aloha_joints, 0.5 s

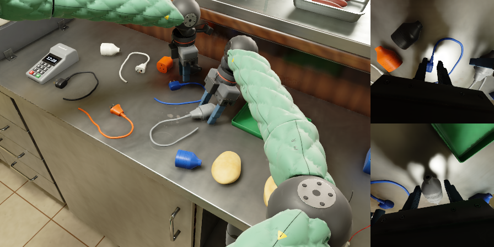R joints 88 17 -95 58 -65 90 -105, 940 -17 17, -34 24 -91, -58 -81 0, 58. L joints 105 16 -125 59 -61 72 -3, 1019 116 52, 0 0 -100, -60 -80 0, 25. Torso joints 642. Camera 321 -343 698, 58 38 -72, 55 -84 0
[1.826, 0.275, -2.178, 1.028, -1.071, 1.255, -0.049, 0.22, 1.533, 0.298, -1.657, 1.014, -1.142, 1.566, -1.825, 0.53, 0.642]

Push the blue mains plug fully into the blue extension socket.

[1.827, 0.275, -2.178, 1.030, -1.071, 1.255, -0.048, 0.22, 1.561, 0.308, -1.647, 1.031, -1.136, 1.585, -1.791, 0.53, 0.643]
